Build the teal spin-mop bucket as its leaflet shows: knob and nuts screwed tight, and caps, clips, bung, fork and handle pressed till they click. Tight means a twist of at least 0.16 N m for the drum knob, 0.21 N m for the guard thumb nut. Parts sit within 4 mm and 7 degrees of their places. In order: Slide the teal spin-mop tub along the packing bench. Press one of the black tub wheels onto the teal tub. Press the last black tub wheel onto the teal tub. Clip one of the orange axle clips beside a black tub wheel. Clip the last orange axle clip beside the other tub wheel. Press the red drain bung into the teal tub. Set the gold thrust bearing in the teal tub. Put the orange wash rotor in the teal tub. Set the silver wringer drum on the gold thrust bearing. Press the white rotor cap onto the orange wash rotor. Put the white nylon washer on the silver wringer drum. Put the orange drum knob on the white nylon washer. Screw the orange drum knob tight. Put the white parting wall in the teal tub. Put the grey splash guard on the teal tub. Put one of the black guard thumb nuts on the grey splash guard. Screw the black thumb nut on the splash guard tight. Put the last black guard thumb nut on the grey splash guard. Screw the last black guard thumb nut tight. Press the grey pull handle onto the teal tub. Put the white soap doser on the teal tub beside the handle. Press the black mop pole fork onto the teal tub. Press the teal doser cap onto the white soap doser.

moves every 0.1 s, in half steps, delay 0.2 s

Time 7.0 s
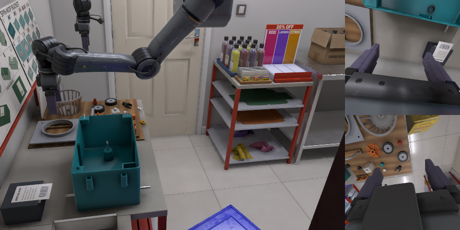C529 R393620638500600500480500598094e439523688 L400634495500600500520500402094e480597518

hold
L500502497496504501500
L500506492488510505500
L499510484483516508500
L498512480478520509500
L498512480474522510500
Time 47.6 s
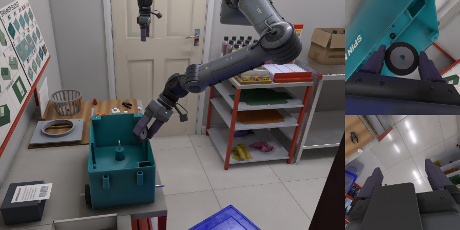C529 R465621697500600500512500599094e525523729 L481650476443577471455442432069e582559462

L524502484516482509500e561540547
L525502483516480509500e558538550
L525502483516478509500e552538553
L524502484514478509500e545538554
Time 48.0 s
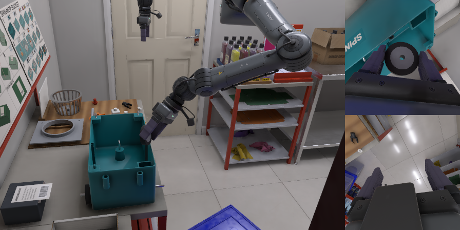C529 R465621697500600500512500599094e525523729 L486650473441577473469448420069e597567471

L521500484514480509500e539538556
L521500484515482508500e534534553
L521502484514482506500e527522543
L521502484512482508500e522522542
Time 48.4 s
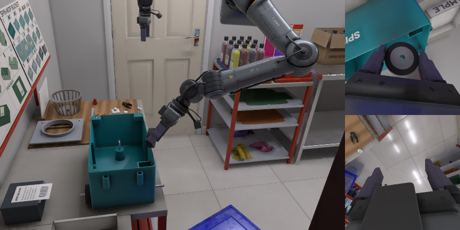C529 R465620697500600500512500599094e525523729 L491650469441576473486457411069e607575483

L521502484512480508500e520528549
L522508486511480506500e516522542
L521522487510482505500e510516529
L518538487508484503500
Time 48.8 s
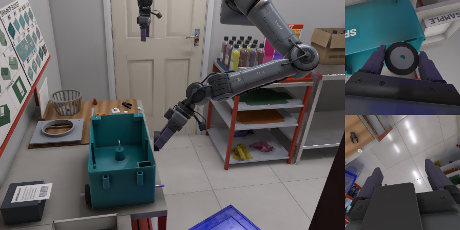C529 R465621697500600500512500599094e525523729 L496651465441575471502466406069e613581493

L515556489505488503500
L509568492504490502500
L507580493503490500500
L509584492501492501500
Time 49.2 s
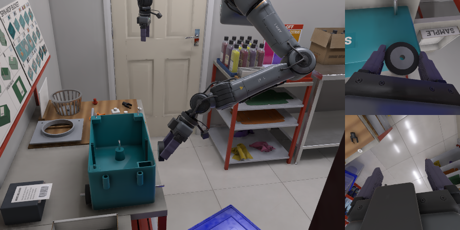C529 R465621697500600500512500599094e525523729 L500661463442575469513472405069e613585499

L509572495501492501500
L509550498503494500500
L504526499
hold
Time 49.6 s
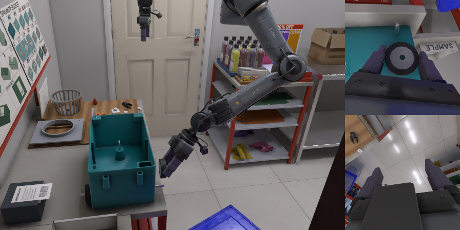C529 R465620697500600500512500599094e525523729 L501678462443576467520474406069e609593504

hold
hold
hold
L513518502
L527538506500498500500
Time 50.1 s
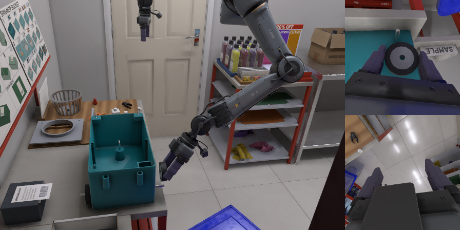C529 R465620697500600500512500599094e525523729 L502680461444576467520474405069e608594504

L525550507
L515556505
L503552500
L497544500
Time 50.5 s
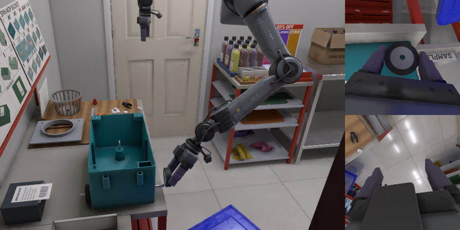C529 R465621697500600500512500599094e525523729 L506689462444576467521474406069e607595507

L489524497
L483508496
L486500496
L496500498
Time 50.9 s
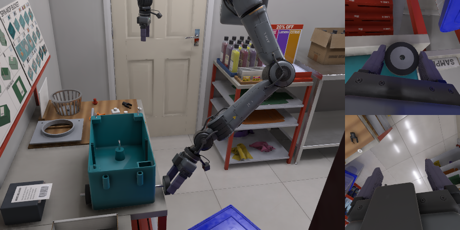C529 R465620697500600500512500599094e525523729 L505697462444576467521474406069e602599508

hold
hold
L483500496
L469500493
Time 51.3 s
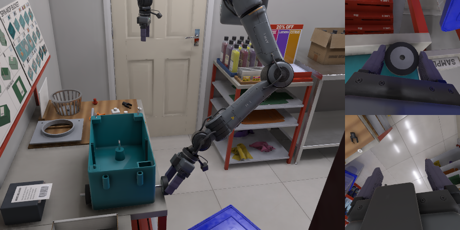C529 R465621697500600500512500599094e525523729 L504697462444576467521474406069e601600507

L464498492
L471498494
L483500496
hold
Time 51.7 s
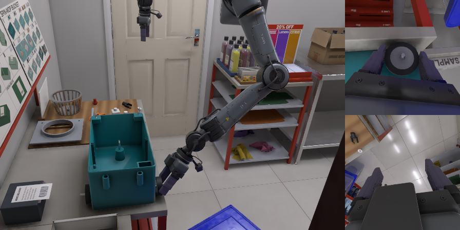C529 R465620697500600500512500599094e525523729 L498697461444576467521474406069e597601506

hold
L500500500500500500513
hold
hold
hold
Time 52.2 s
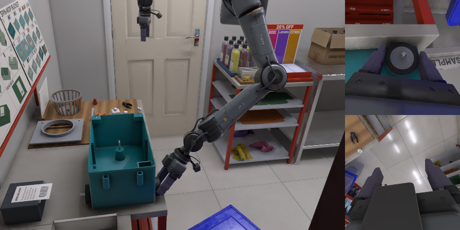C529 R465620697500600500512500599094e525523729 L496697460444576467521474406069e595602506

hold
hold
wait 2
L518482508
L534462518
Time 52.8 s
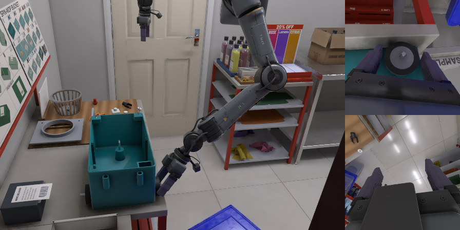C529 R465620697500600500512500599094e525523729 L496697460444576467521474406082e595602506

L536444516
L521426511
L504412507
L494408508
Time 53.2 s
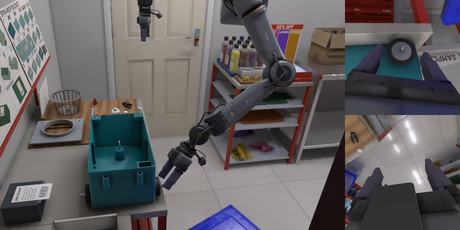C529 R465621697500600500512500599094e525523729 L502689463444576467521474406082e604598507

L487410509e524470481
L484416509503500500500
L479428513
L470440521501500499500
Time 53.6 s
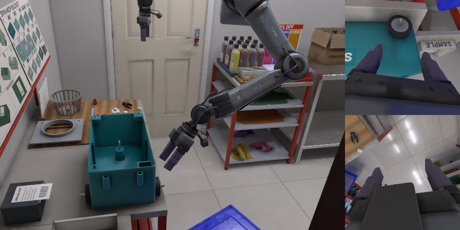C529 R465620697500600500512500599094e525523729 L501669465444576467521474406082e612590504

L457456533503500497500
L447468540504500499500
L446482545504500499500
L448494549506500497500
